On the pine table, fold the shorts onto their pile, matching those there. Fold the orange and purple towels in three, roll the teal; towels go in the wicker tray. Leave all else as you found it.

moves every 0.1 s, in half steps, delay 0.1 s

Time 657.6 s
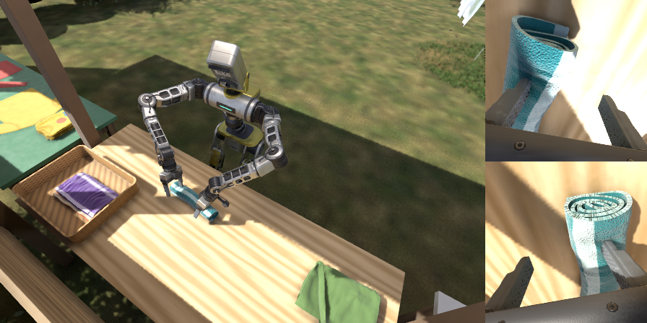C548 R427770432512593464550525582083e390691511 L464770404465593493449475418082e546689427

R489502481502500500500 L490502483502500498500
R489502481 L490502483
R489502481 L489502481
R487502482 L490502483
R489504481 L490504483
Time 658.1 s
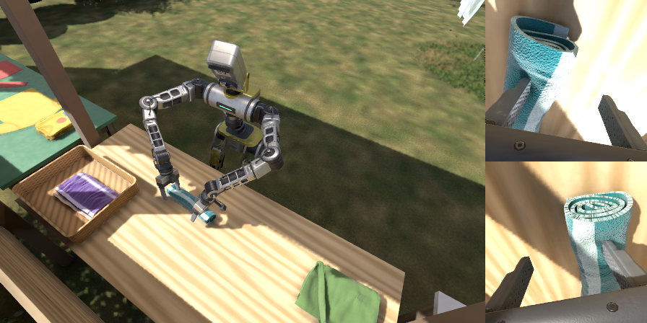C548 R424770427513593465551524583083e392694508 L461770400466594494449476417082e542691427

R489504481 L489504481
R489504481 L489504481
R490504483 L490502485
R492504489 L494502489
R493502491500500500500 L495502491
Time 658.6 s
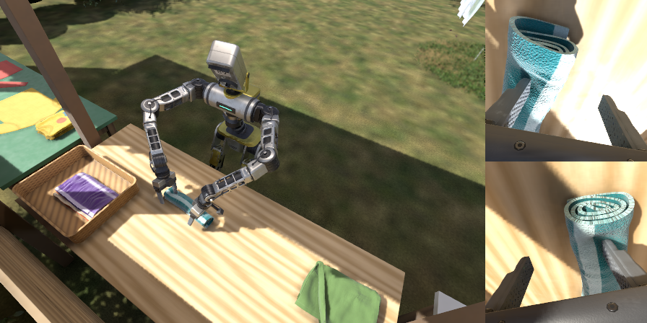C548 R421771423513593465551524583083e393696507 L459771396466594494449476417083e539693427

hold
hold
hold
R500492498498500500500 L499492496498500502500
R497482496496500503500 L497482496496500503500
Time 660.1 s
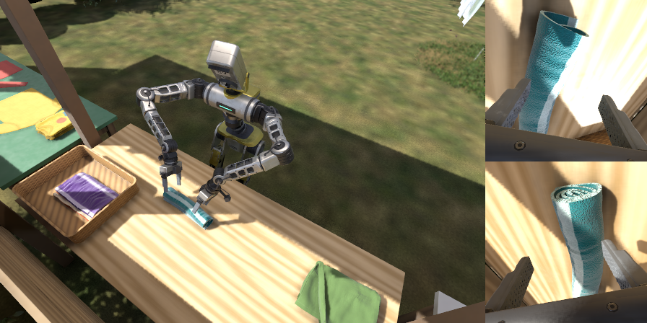C548 R428760433502585448547545576083e387684515 L465760406455586476453454424082e554682428

R521510533493500505500 L521510533493500505500e537520503
R516518530493500505500 L518518530495500505500
R513518522494500503500 L513520522496500503500
R510516515 L508514515496500503500
R505508507498500500500e502500498 L503508508
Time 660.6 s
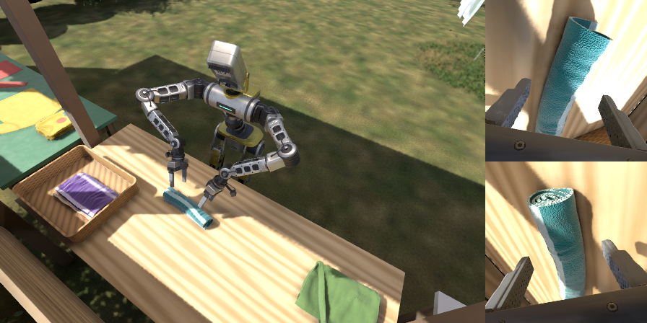C548 R432763440500582443545551573083e386687517 L469763413452583471455449427082e560686429

Re500496500
L500500500
hold
hold
R497502494500500502500 L499502494498500500500
R495506491498500502500 L497504490
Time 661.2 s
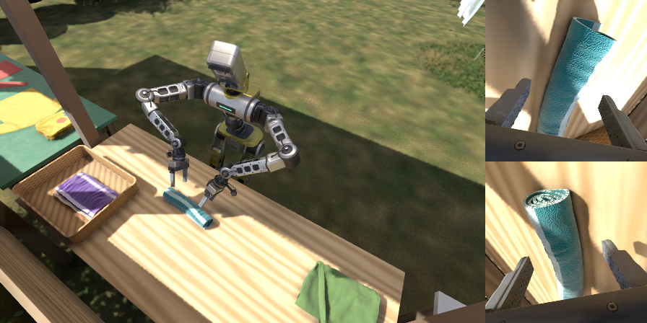C548 R432763440499582442545552573083e386687517 L469763413452583471455448427082e561687429

R494510485494500503500 L494508487496500503500
R491512481493500505500 L492512483493500505500
R489514479493500505500 L491516481493500505500
R489516481493500505500 L489518481493500505500
R490520483492500503500 L490520485493500505500
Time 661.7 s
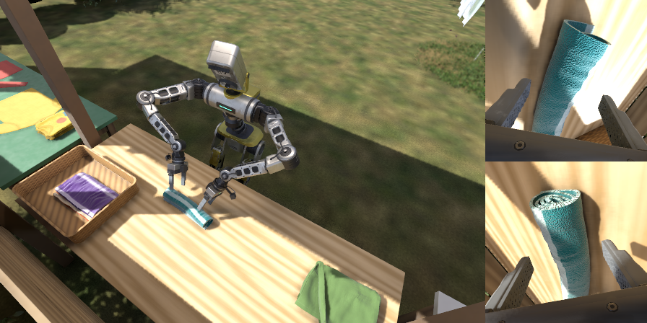C548 R430767436496579438543557570083e386691515 L468767409449580467457443430082e560691428

R492524485494500503497 L492524487492500503500
R492528487494500503500 L494526487494500503500
R492528487496500503500 L492528489496500503497
R492522487 L492524489
R492516487 L492516487
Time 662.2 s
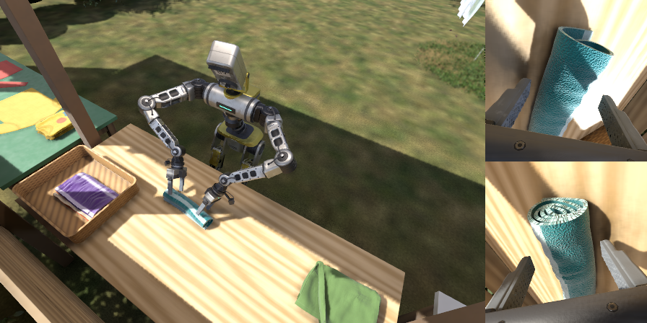C548 R427773432495576435541561567080e387697514 L465773406447576463459439433079e557697428

R492508489 L494508487
R493504491500500500497 L495504491
R495502493 L497500494
L497500494
L498500498
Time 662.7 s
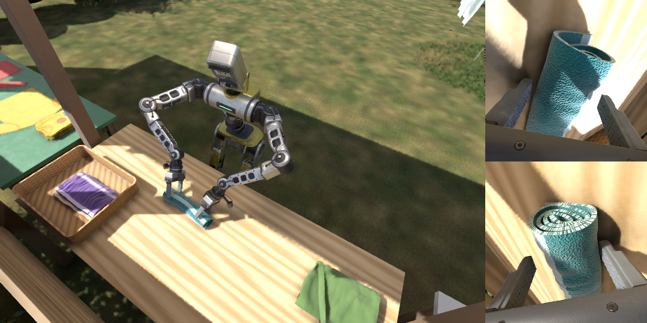C548 R426775429495576435541561568077e388698513 L464775403447576463459439433079e556697427

hold
hold
hold
R502502502498500500495 L502504502500500500495
R503504504 L503506506
R505508507500500500500 L503506506500500500495
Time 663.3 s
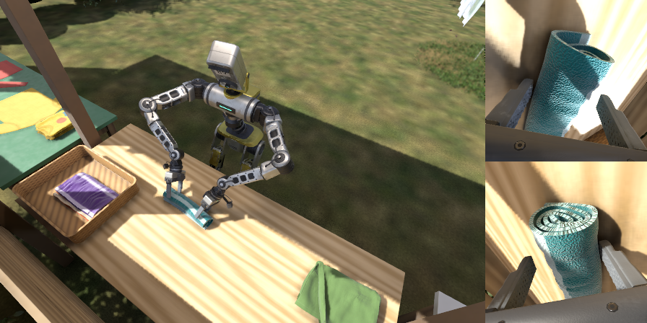C548 R426775429494575434541562567077e388698513 L464775403447576463459439433074e556697427

R503506506500500500495 L503506508
R503508506502500500500 L505504503500500500495
R503506504502500500495 L505506503
L502502500500500500495
R502502502500500500497
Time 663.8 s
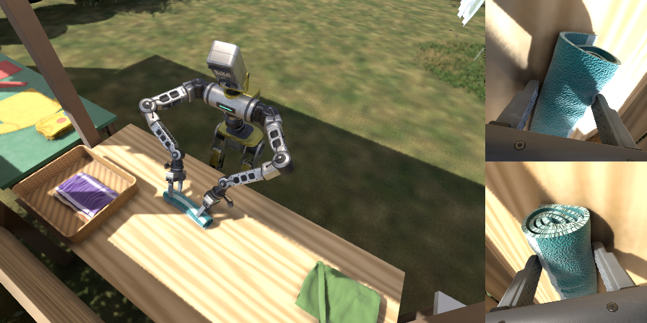C548 R427776431494575435541562567061e388699514 L465776405447576463459438433059e557699428

hold
R500500500500500500495 L500500500500500500495
hold
R500498498500500500497 L500500500500500500497
hold
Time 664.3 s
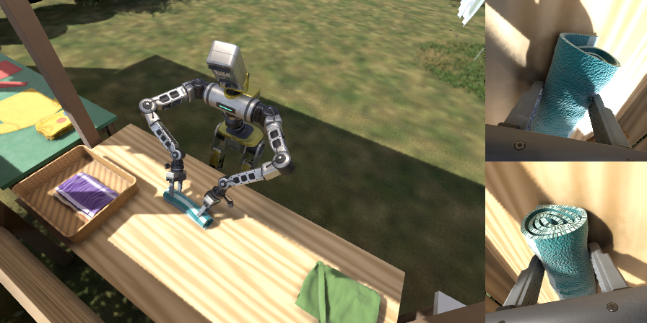C548 R427776431494576435541561567053e388700514 L465776405447576463459438433054e557699428

hold
R500500500500500500495 L500500500500500500495
hold
L500500500500500500497
hold
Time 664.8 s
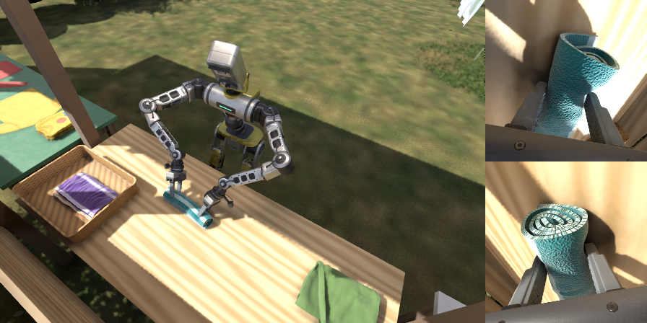C548 R427776431494576435541561567045e388699513 L465776405447576463459438433043e557699428

hold
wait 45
R500500500500500500495 L500500500500500500495
hold
R500500500500500500497
hold
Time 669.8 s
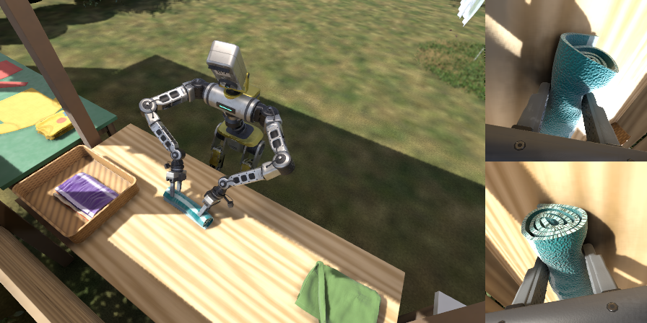C548 R427776431494576435541561567041e388699514 L465776405447576463459438433039e557699428

R498500500500500500495 L500500500500500500495
R498498500
R500498500500500500497 L500498500500500500497
hold
hold
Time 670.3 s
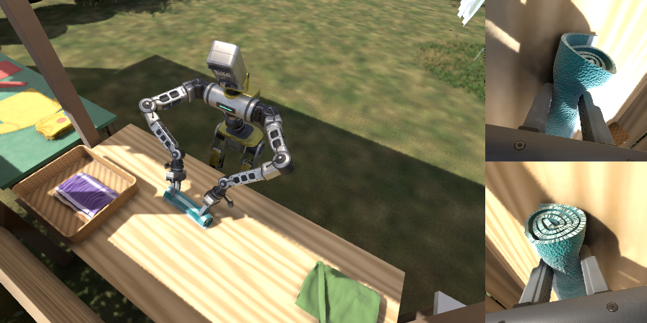C548 R427776431494576435541561567031e388699514 L465776405447576463459438433031e557698428

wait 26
R500498500500500500497 L500498500500500500497
R500496500500500500505 L500498500500500500505
R500496500500500500506 L500496500500500500506
R500496500 L500496500
hold
